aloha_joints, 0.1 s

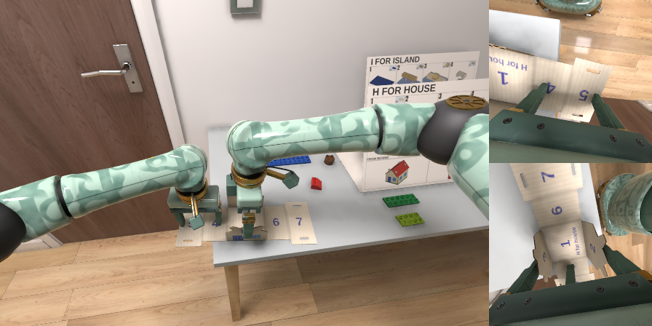R joints 97 23 -101 98 111 -90 19, 481 -62 78, 1 3 -100, -99 11 0, 110. L joints 80 17 -90 84 101 -99 91, 510 55 14, 1 0 -100, 12 99 0, 85. Torso joints 259. Base. Head -9 44. Camera 179 -12 537, 71 -11 -70, -15 -99 0
[1.404, 0.301, -1.565, 1.465, 1.757, -1.727, 1.595, 0.77, 1.691, 0.396, -1.769, 1.716, 1.936, -1.576, 0.339, 1.00, 0.259, 0.000, 0.000, 0.000, -0.151, 0.776]

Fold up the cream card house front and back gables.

[1.402, 0.290, -1.577, 1.450, 1.749, -1.734, 1.604, 0.77, 1.627, 0.477, -1.712, 1.719, 1.868, -1.484, 0.226, 1.00, 0.259, 0.000, 0.000, 0.000, -0.148, 0.776]
